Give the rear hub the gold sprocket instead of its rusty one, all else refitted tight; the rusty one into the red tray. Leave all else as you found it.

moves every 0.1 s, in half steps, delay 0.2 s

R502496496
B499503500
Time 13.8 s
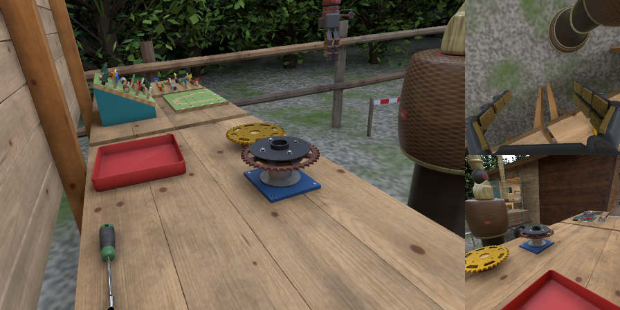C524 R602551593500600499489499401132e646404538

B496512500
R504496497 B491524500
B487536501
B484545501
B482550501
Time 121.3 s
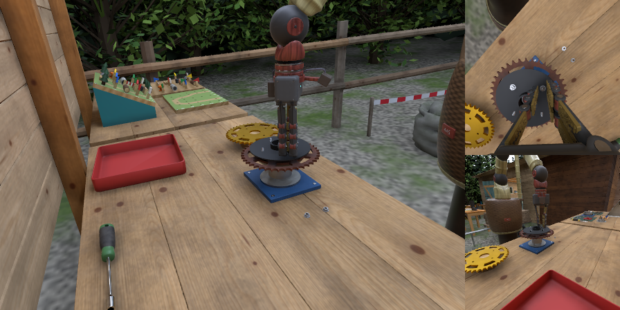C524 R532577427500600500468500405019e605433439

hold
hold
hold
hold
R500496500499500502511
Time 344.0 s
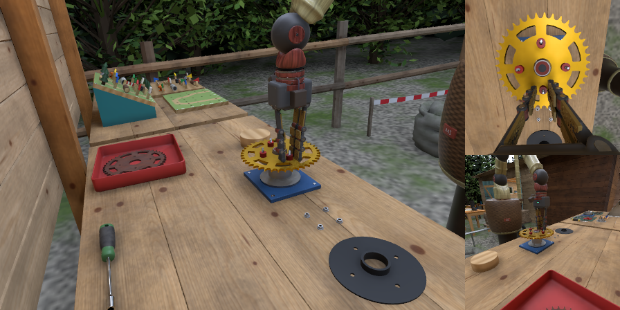C524 R531581426500600500593500537026e606437438

R504466502
R504458502
R504452495500502500500
R507450486500506500500
R518460458500514500500
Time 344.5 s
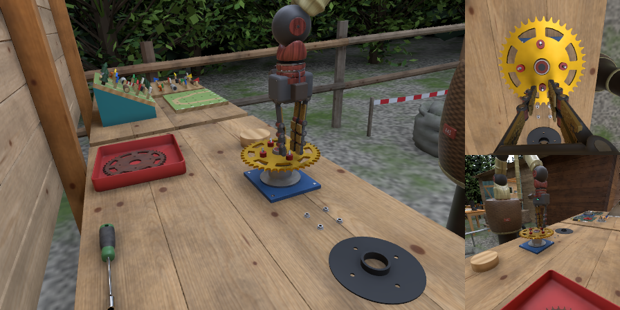C524 R532575426499600500593500537027e609432439

R532478429500524500500
R540490404500530500500
R541494396498534499533
R545496393498534499500
R546498396498534499500
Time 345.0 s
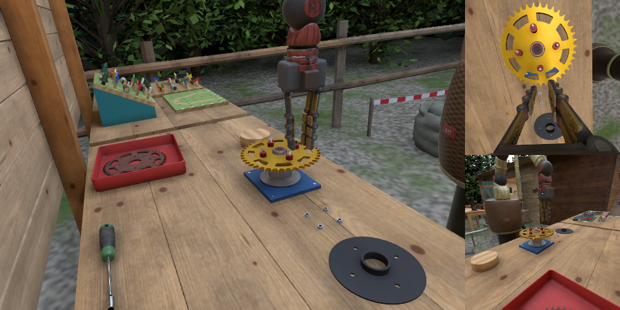C524 R538569411499600501598501520027e614428430

R544496395498534499500
R544496395498536499500
R545496393497536501500
R545498393497536501500
R545498393497534501500
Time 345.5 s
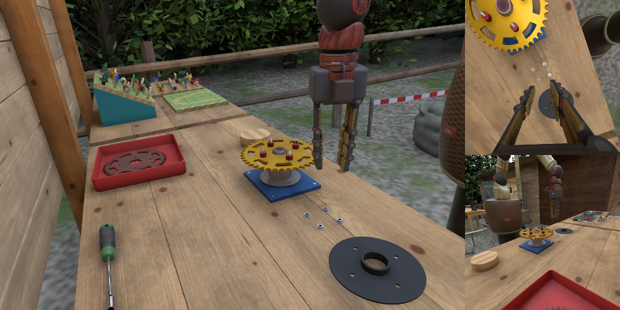C524 R548569384500600501599500489043e620428416

R543502397498534499500
R536526417498528499500
R524554441498520499500
R513574473498510499500
R504572491
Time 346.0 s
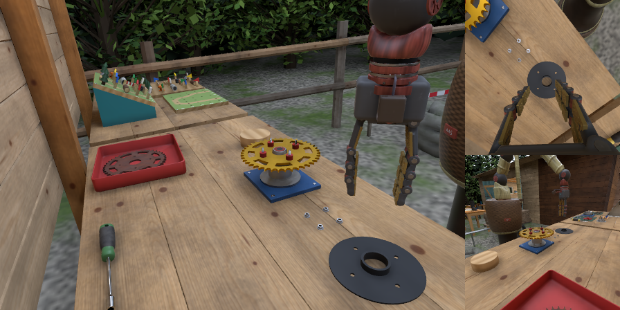C524 R558573359500600501593501462060e622434403

R501562503
R503550504
R505538504
R504524502
R501510503
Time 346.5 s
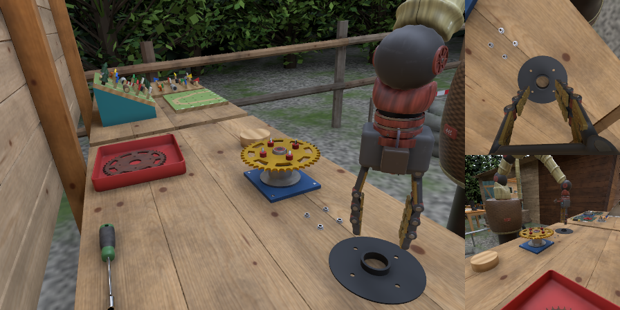C524 R559589357500600501592500460060e618444399

hold
R501496503
hold
hold
hold
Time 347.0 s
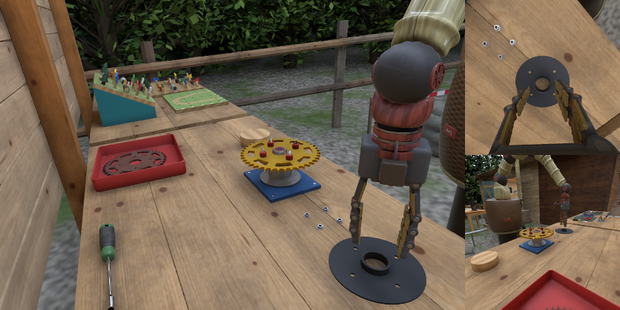C524 R559592357500600500592500460060e618445399

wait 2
R502514501
R500532500
R502544501500502500500
R500538500
R502528501
R502518501
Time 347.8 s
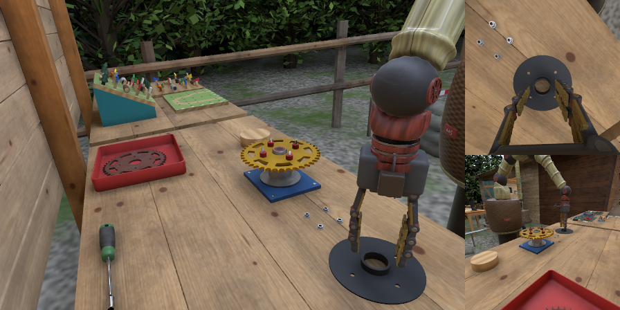C524 R558599356500600500591500459060e615451397

R504508502
hold
hold
R502494501500502500460
R502496501500502500460
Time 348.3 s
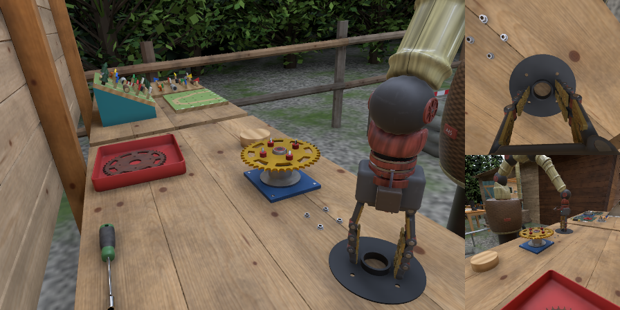C524 R558603356500600500591500459060e615453396

R502496501500500500460
Re501516503
R502494501499500502460
R501496503499500502460
R503496504500500500490
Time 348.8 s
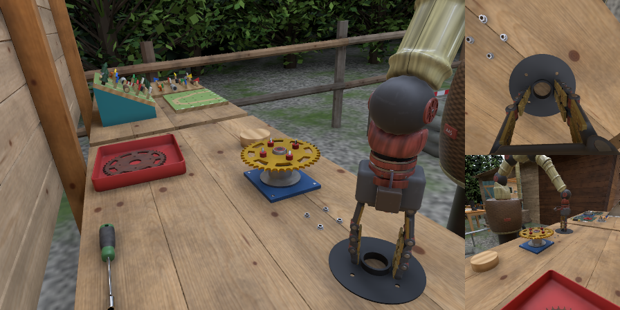C524 R558603356500600500591500459049e615454397

R503496504500500500490
R502496501500500500490
hold
hold
hold
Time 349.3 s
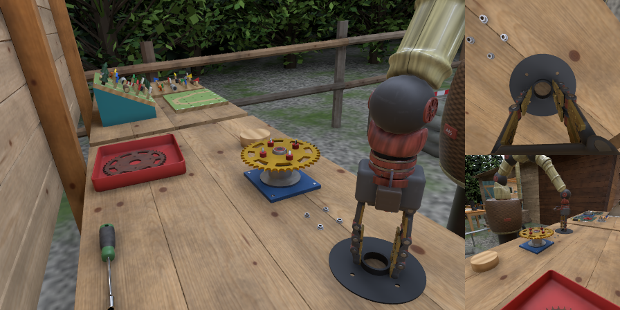C524 R558603356500600500591500459047e615454397

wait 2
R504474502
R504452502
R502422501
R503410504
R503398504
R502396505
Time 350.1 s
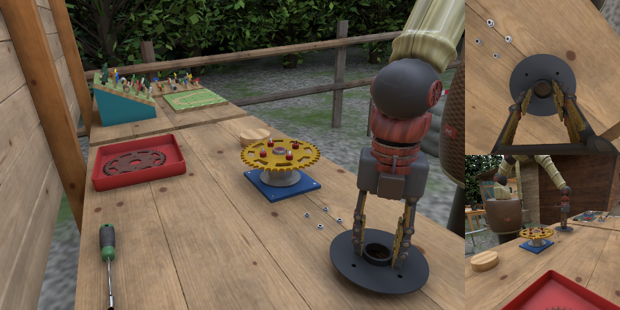C524 R558593356499600500591501459047e618444399

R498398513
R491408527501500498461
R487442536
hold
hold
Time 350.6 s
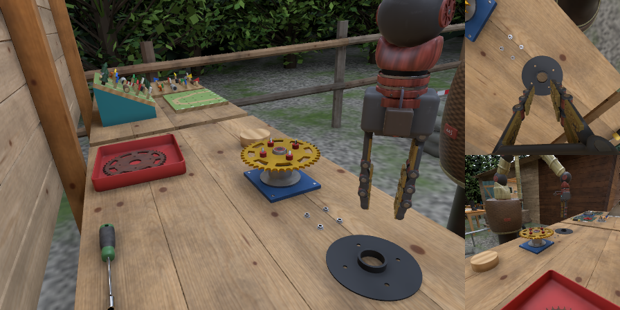C524 R557570359499600500591500459038e624430406

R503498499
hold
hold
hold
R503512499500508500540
